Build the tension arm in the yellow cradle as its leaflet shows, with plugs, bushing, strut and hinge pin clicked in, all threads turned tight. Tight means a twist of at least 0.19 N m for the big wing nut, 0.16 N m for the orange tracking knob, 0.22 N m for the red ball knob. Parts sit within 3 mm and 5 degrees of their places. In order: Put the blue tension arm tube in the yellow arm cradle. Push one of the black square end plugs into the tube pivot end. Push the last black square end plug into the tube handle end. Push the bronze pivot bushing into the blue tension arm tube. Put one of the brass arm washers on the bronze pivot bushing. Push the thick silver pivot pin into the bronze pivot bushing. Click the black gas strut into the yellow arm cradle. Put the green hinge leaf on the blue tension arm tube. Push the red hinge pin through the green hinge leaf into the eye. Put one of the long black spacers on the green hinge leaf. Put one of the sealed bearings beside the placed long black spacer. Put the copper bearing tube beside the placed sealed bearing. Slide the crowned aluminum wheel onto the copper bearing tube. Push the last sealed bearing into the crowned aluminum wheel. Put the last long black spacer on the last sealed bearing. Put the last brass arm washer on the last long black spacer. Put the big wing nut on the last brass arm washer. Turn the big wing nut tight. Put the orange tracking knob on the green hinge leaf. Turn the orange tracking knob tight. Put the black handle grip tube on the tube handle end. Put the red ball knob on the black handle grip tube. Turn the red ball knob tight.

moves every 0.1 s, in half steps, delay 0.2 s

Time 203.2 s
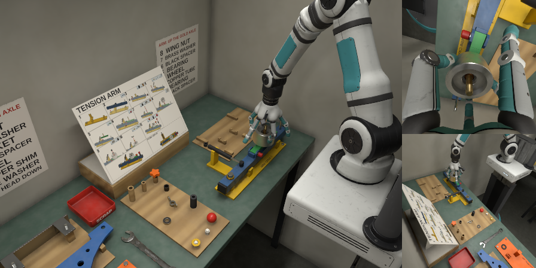C538 R568703519500600501475499597081t500452646i595469643m529540646r471540646l411471645e590555466

Rt500499500i499500500m500500501r500501500
Rm501500500
Rm501500500r500501500
Rt500500499i501500500m500500499
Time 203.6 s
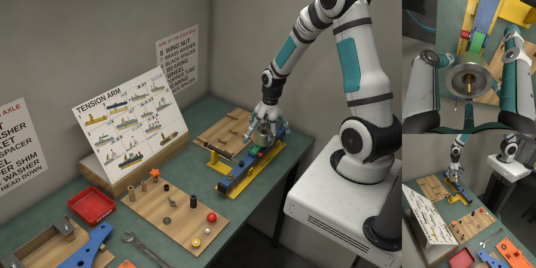C538 R568702519500600501476499597085t500450646i595469643m529541647r470541647l411471645e590555466

Rt500497500i504499498m501502500r499502500l496499498
Rt500493500i508498495m504505500r496505500l490497495
Rt500490501i511496492m506508500r494508500l487496492
Ri508497494r495506500l484495490
Ri510497492l486495490
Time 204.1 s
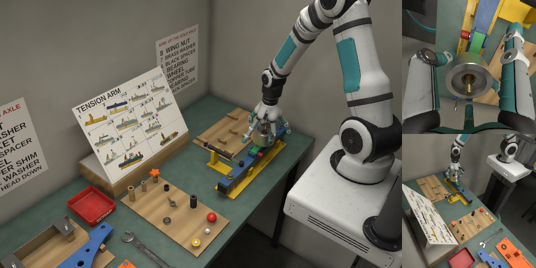C538 R568703519500600501476499597094t500445646i600468640m532544647r468545647l405469642e590555466

R503496499t500502500i508497492m499498500r501498500l489496491
R503482499t500507500m496494500r504494500l494498495
R503462499t500510500m494491500r506492500
R503440499t500511500m493491500r507491500
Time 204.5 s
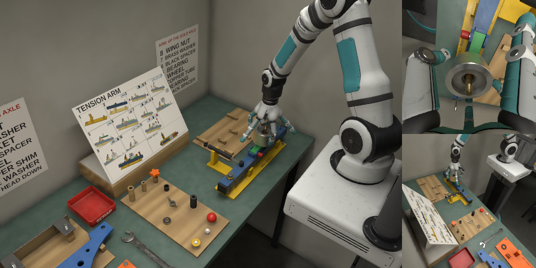C538 R568702519500600501476499597103t500441647i609465633m535548647r465548647l389464631e590555466

R499430493t500511499m493491499r507491499
R475436472500502500500t500511495m493491495r507491495
R448452452500506500500t500511491m493490491r507490491
R431478436500508500500t500511488m494491489r506491489
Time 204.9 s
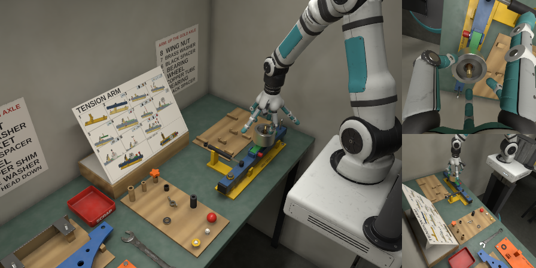C538 R567689517500600501476499597075t500455646i609464633m527537646r473537646l387463629e593549458

R427502430498508499500t500504495m498496494r502496494
R425518430497508501500t500502496m498497495r502497495
R427526432499508502500
R427528432499508502500t500501498m499499498
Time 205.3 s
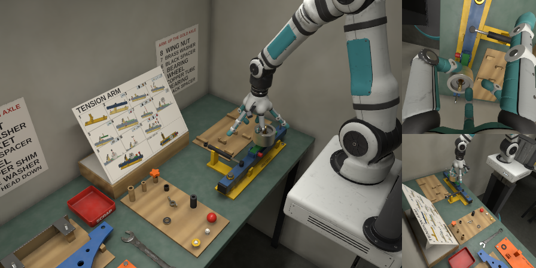C538 R552686503501600501482499598052t500466636i609464633m520527636r480528636l387463629e590546449

R427528430499508502500t500501501i504499496
R427526430499508502500t500502502i503499497m498497498r502497498l502500501
R427526430499508502500t500500499i504499496m500501500r500501500l501500500
R427528432499508502500t500500498i502499498r500501500l499500499
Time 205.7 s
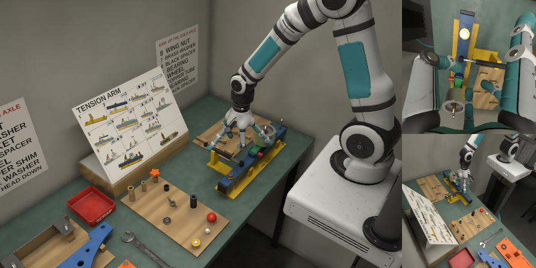C538 R535692488501600501488499599049t500467635i609465633m519526633r481526633l387463629e581548447

R427528430499508502500
R427528430498508504500
R427528430498508504500
R427528432499508502500
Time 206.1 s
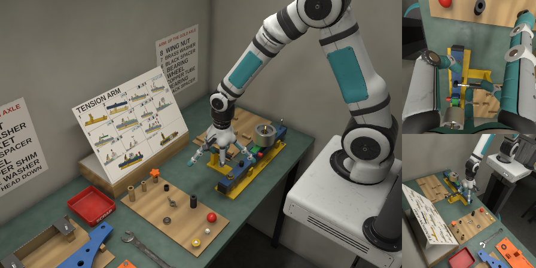C538 R518699473501600501494499600049t500468633i608464634m519526633r481526633l387463629e570552443

R428526433497506501500i504499496
R428526433497506501500
R428526433499508502500
R429528431499508502500
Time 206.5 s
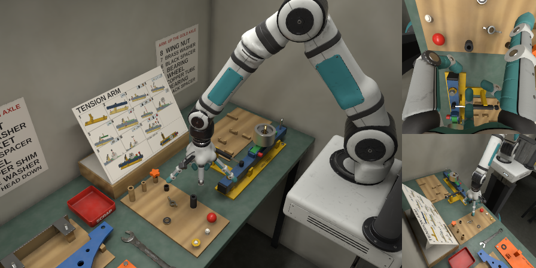C538 R502705458501600500500500600049t500468633i608464633m519527633r481526633l387463629e558558438

R430530434499508502500
R436538441499508502500
R446546449499506502500
R459546459499504502500
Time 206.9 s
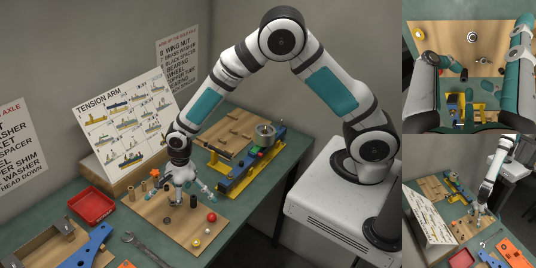C538 R485712443501600501507499600049t500468633i608465634m519527633r481526633l387463629e547566432

R469540470
R480528481498502504500
R489518489
R498508495
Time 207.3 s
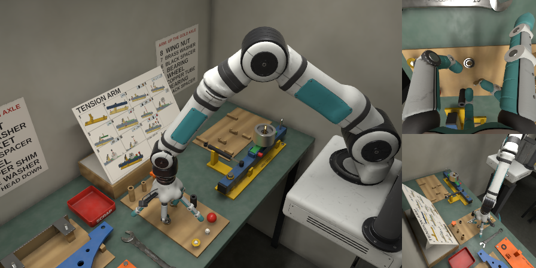C538 R476722434501600501509499600049t500468633i608465634m519527633r481526633l387463629e537577427

hold
hold
hold
hold
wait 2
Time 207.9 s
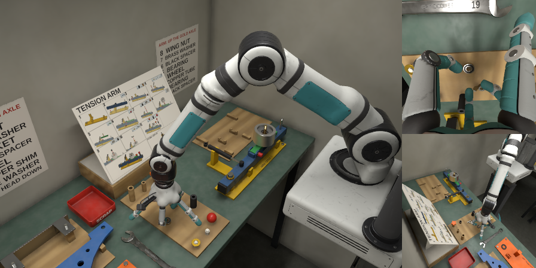C538 R475724433500600500510500600049t500468633i608465634m519527633r481526633l387463629e536579427

hold
hold
R504496502
hold
R504498502
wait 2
R502512501t500501500i505499495m499498500r501498500
R502528501501502498500t500505500m497495500r503496500
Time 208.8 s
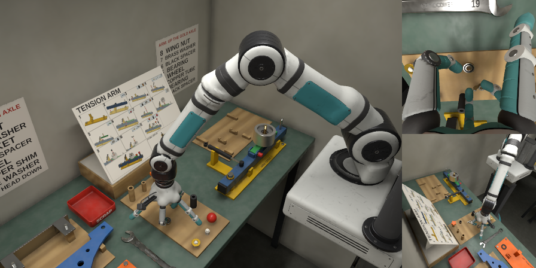C538 R475724434500600500510500600049t500468633i608465634m519527633r481526633l387463629e536579427

R503536499
R503536499m497496500r503495500
R504530502m497495500r503495500
R504520502t500503500m497495500r503495500
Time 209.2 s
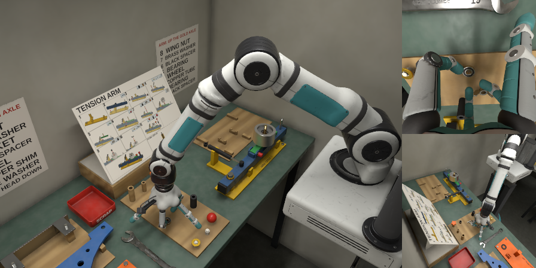C538 R475729434501600500511500599041t500471633i608465633m517523633r484523633l387463629e533583427

Rt500506500m497495500r503496500
R503500499t500506499m496495499r503496499
Rt500505499m496496499r503496499
Rt500505500m496496500r503496500
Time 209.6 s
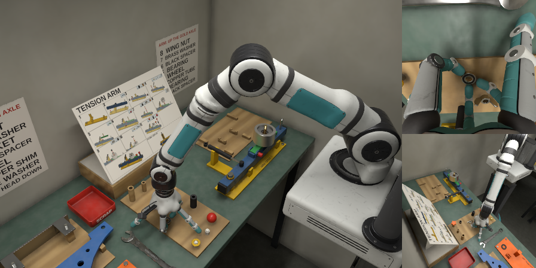C538 R475734434501600500511500599030t500475633i608465633m513518633r487518633l387463629e531587427

Rt500499500m499500500r500500501
Rt500503497i503499497m498497497r502498497l502500502
Ri502499498l505501505
Rt500504498i501500499m498497498r502497498
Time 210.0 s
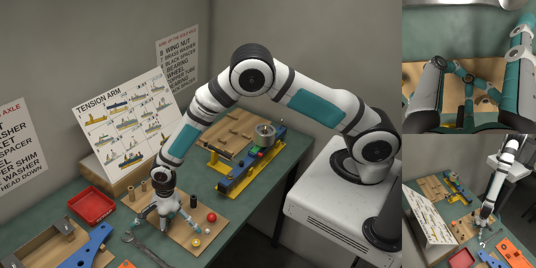C538 R475734433500600500511500599023t500479633i608465633m511515634r489515633l387463629e531586427

hold
Ri501500499
Ri501499499
hold
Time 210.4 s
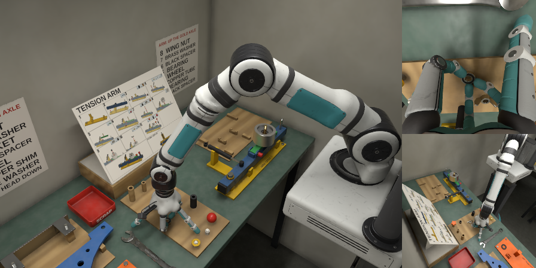C538 R475734433500600500511500599022t500479632i606466635m510514632r489515632l391464633e531586427

R504496502
R507484505
R513466510
R529450523t500504497i501500499m498496497r503496497l502501501
R546440539
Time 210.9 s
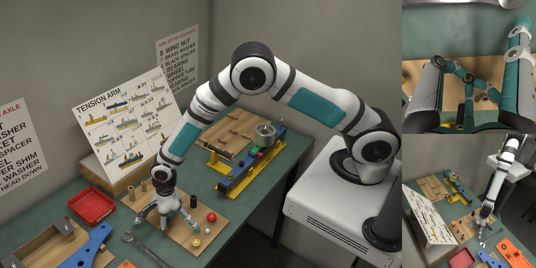C538 R476732434501600500511500599022t500480632i606465635m510514633r489515633l392464633e532585427

R556434552t500506497i500501500m498495497r503495497l504501503
R559432555t500506496m497495497r504495496l506502504
R565440558t500507496i501500499m497494497r504494496l506502504
R569450562t500507495i501499499m497494496r504494495l506502504
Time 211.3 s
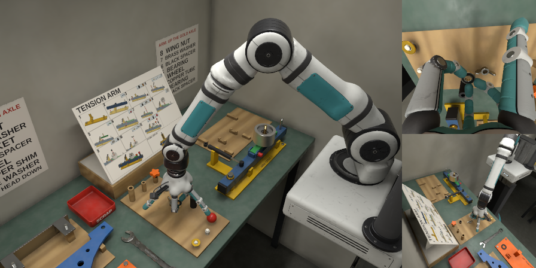C538 R486719443500600500511500599022t500479633i603467638m510514632r489515633l395466635e540573431

R572458565t500508495i501499499r504493495l505502504
R576466567t500509494i501499499m496493495l505502503
R577470569r505493494l506502503
R577470569t500510493i500500499m496492494r505492494
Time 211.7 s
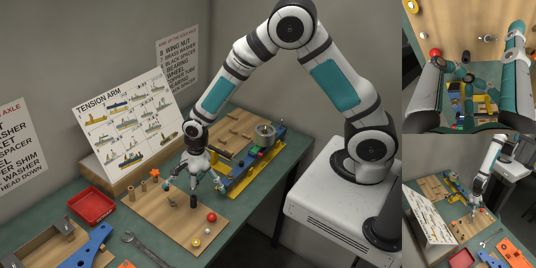C538 R501709457500600500511500599022t500479633i601467639m510514633r489515633l402468640e553562438

R575470569l504501502
R577472569i501500499l503501502
R577472569
R577470569
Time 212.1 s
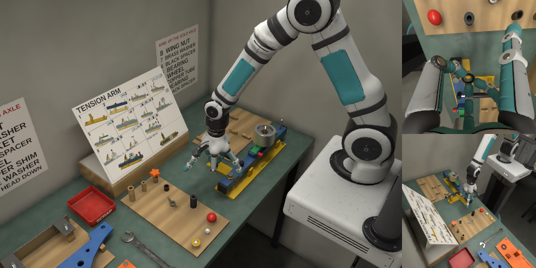C538 R518702472500600500511500599022t500479633i597468642m510514633r489515633l408470643e565555444

R577470569i503499498l502501501
R577470569
R577470569
R575470569
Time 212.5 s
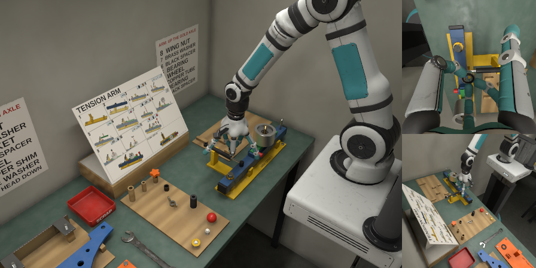C538 R535696488500600500511500599022t500479633i596469643m510514633r489515633l410471645e576550448

R575470569
R575470569
R574472566
R569474564
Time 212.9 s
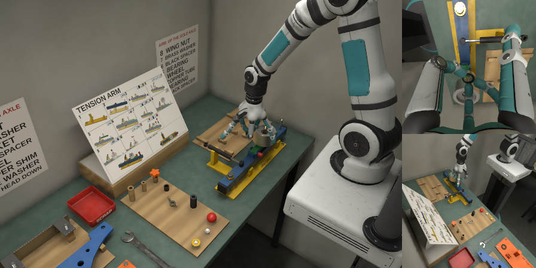C538 R551690503500600500511500599022t500479633i597469642m510514633r489515633l411471645e587548450

R558478553
R546482541
R531488528
R519494517
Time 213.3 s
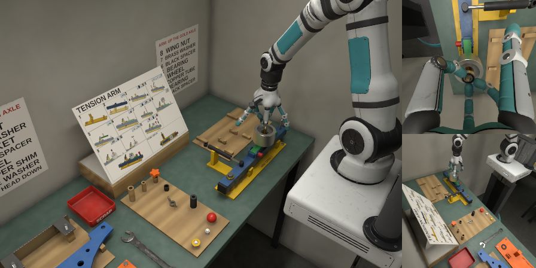C538 R565685515500600500511500599022t500479633i597469642m510514633r489515633l411471645e594547453

R510498506
hold
hold
hold
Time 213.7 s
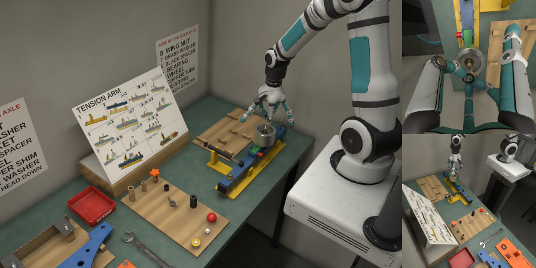C538 R569684519500600500511500599022t500479633i597469642m510514633r489515633l411471645e595547454

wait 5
R501498498
hold
hold
hold
R502514501
R500530500497500501500
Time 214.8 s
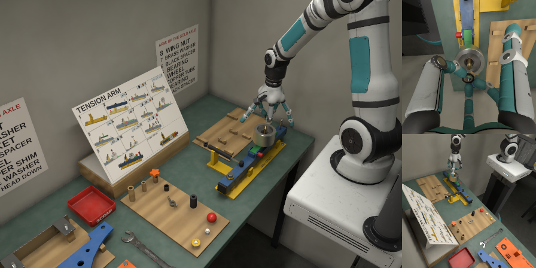C538 R568684519500600500511500599022t500479633i597469642m510514633r489515633l411471645e595547454

R499536502
R501532503
R502526501
R500520500m497492495
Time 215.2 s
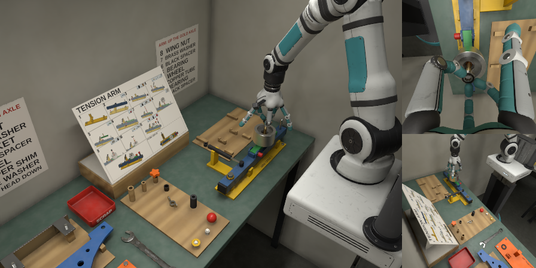C538 R568690519500600499511501599022t500479633i597469642m510514633r489515633l411471645e594549458

R501524498
R503528499
R503526499
R501518498
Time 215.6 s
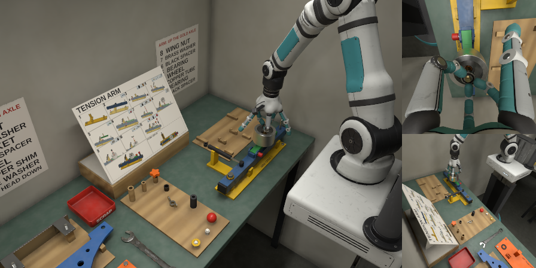C538 R568696519500600499511501599022t500479633i597469642m510514633r489515633l411471645e592552462

R501508498
hold
hold
Rt500508494m497494496r504494495
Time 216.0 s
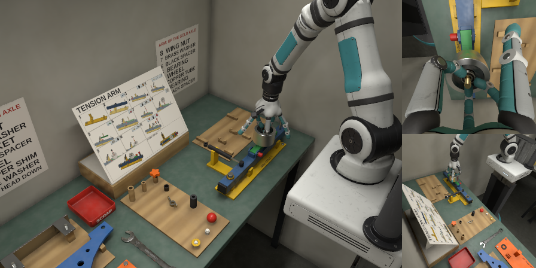C538 R568699519500600499511501599022t500479633i597469642m511514633r489514633l411471645e591554465

Rt500503499i501500500m499498499r501498499
Rt500499500m500501500r500501500
Rm501501500
Rt500498500r499501500
Ri499500501m501502500r499502500
Rt500496500i500500501m503504500r497504500l498499499
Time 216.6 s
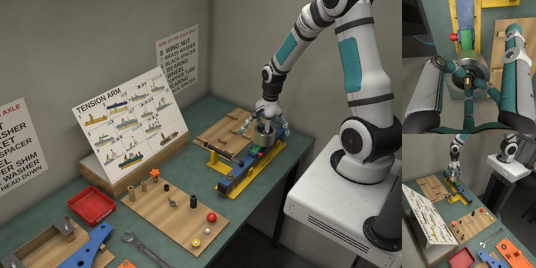C538 R568699519500600499511501599022t500479633i597469642m510514633r489515633l411471645e591554465

Rt500492500i505498496m506509500r495508500l491497495
Rt500490501i510496492m508511501r494509501l487496492
Rt500491500i509497493m507510501r494509501l487496492
R503496499t500494501l488496492
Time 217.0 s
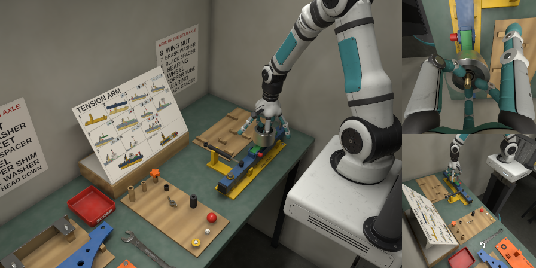C538 R568699519500600499511501599029t500475632i598468641m513517631r487518632l408470644e591554465

R503482499t500493501i510497492m504506501r496506501l488496491
R497460497498502499500t500499501i510497491m501502501r499502501
R483438489500510500500t500505499i507498494m497496499r503496499l498499498
R464438478500518500500t500502500i504499496m499499500r501499500l499500499
